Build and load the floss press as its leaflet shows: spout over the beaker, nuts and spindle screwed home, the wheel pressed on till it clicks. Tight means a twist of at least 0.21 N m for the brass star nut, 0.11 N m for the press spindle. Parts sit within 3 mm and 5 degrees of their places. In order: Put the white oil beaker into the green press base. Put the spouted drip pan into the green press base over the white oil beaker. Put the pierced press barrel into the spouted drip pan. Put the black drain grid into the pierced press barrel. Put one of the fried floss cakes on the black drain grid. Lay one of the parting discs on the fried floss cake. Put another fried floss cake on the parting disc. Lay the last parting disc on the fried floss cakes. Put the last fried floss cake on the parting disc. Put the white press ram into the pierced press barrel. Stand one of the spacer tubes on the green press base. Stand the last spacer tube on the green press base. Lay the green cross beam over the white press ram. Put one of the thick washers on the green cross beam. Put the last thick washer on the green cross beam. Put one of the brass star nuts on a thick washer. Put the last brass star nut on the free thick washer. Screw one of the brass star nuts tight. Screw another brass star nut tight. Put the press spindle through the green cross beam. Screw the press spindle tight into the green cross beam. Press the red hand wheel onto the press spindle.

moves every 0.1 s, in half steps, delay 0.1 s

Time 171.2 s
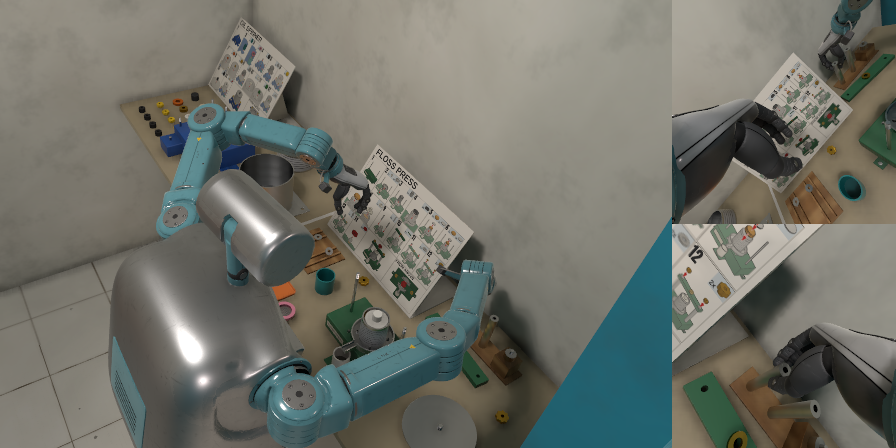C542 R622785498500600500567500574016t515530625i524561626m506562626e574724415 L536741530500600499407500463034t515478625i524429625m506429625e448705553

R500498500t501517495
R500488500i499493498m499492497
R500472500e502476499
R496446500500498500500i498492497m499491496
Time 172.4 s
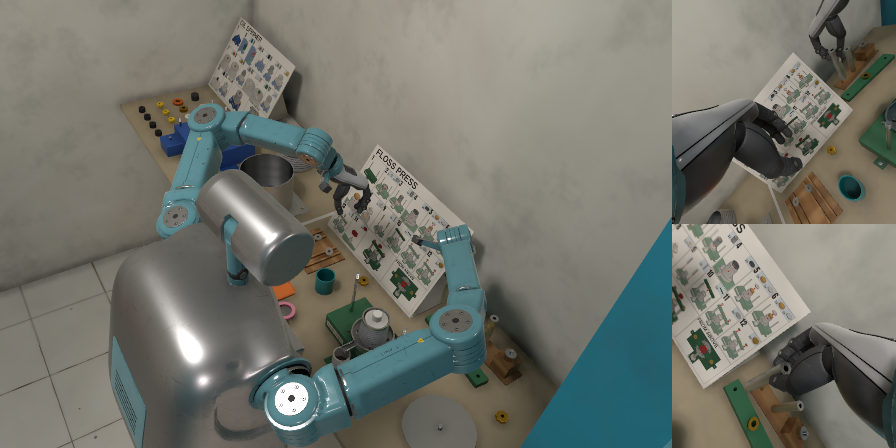C542 R601759497501600500561500579012t516534624i524560625m506561625e577701405 L536741530500600499407500463034t515478625i524429625m506429625e448705553

R405440499499492503500
R405440499500492500500
R405440499500492500500e477452504
R404442497499492503500e476454504
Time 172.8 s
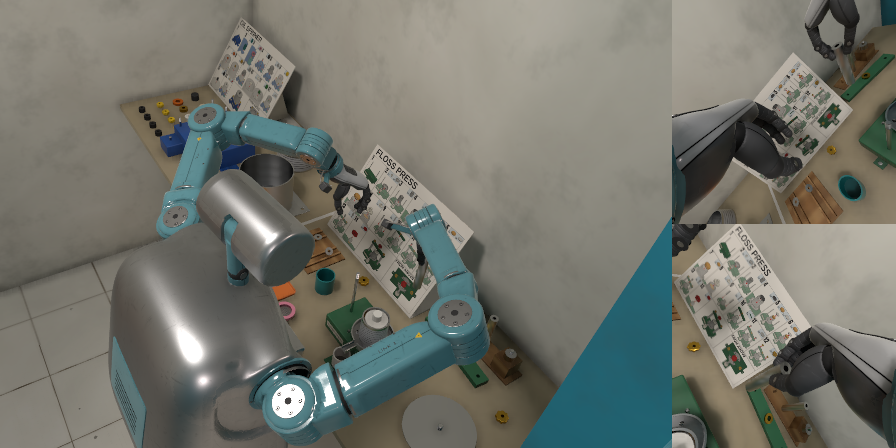C542 R579745497501600500556500583012t516534624i524560625m506561625e574692404 L536741530500600499407500463034t515478625i524429625m506429625e448705553

R404442497499492503500e473456508
R404444497500492500500e470458511
R407444498500492500500e468460512 L500500500
R418450498498492501500e471468513
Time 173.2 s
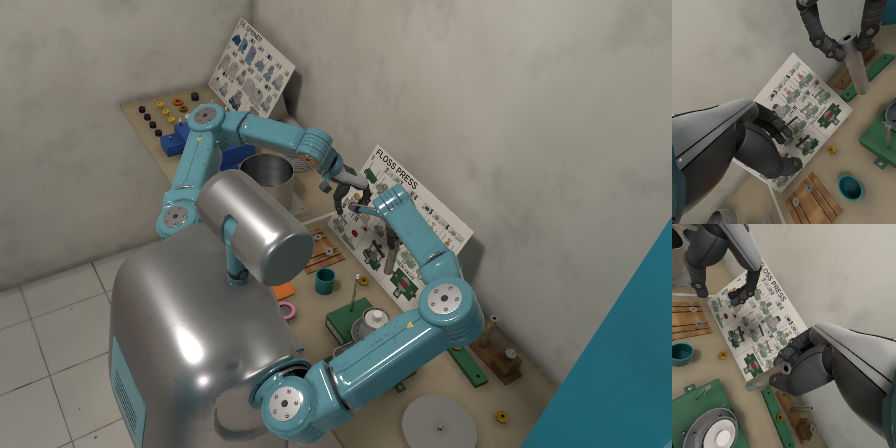C542 R561735497500600500552500585012t516534624i524560625m506561625e568682405 L536741530500600499407499463034t515478625i524429625m506429625e448705553

R434460499498492501500e474474512
R456472500500494500500
R473484499500496500500t500519493
R488492499
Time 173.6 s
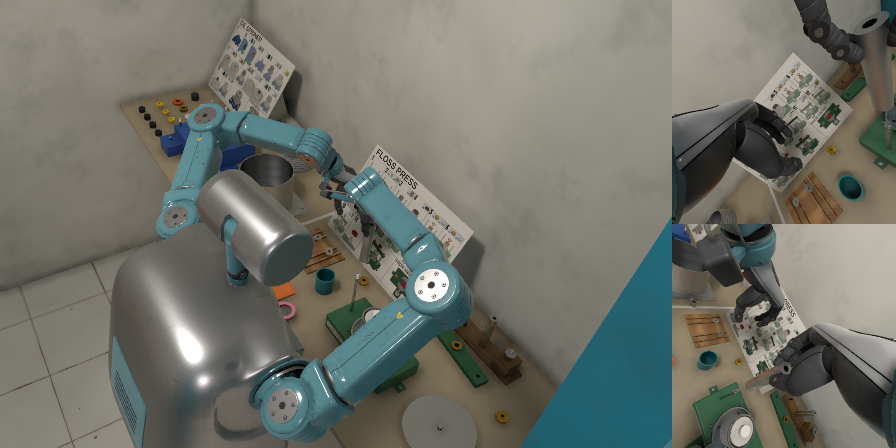C542 R544725496501600500547500588012t516534624i524560625m506561625e563677408 L536741530500600499407500463034t515478625i524429625m506429625e448705553

hold
hold
hold
hold
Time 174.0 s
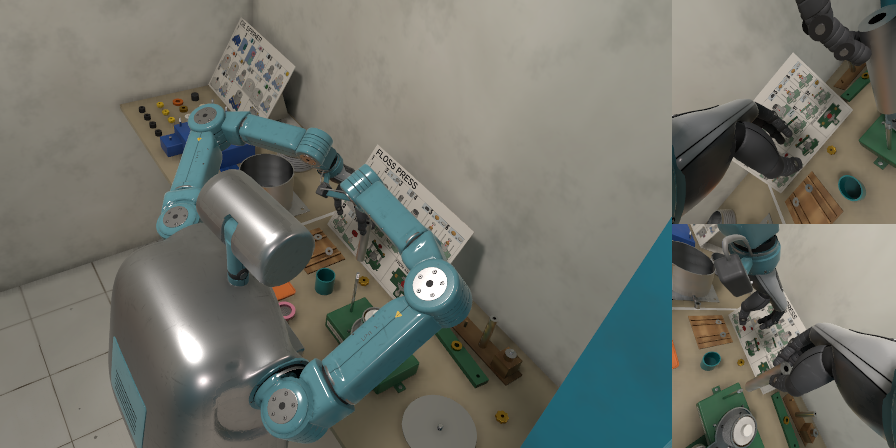C542 R543724496500600500546500589012t515534624i524560625m506562625e562676408 L536741530500600499407500463034t515478625i524429625m506429625e448705553

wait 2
R500500500
R503504501
R503508503
R503510501
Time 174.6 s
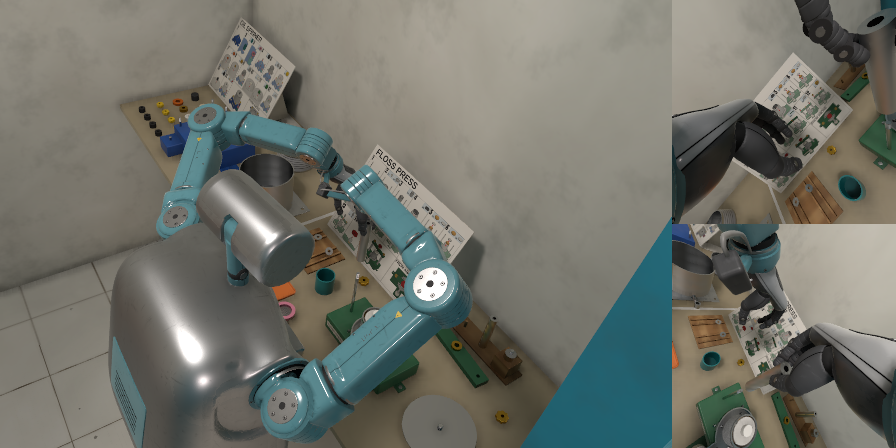C542 R543725496500600500546500589012t515534624i524560625m506562625e563676408 L536741530500600499407500463034t515478625i524429625m506429625e448705553

R500510500
R500510500
R500510500
R500510500
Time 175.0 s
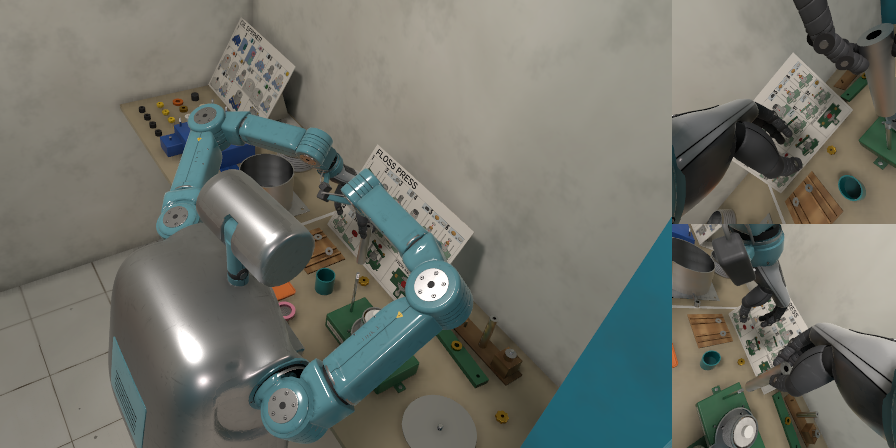C542 R543727497500600500546500589012t515534624i524560625m506562625e563678408 L536741530500600499407500463034t515478625i524429625m506429625e448705553

R500510500
R500510500
R500512500
R500512500
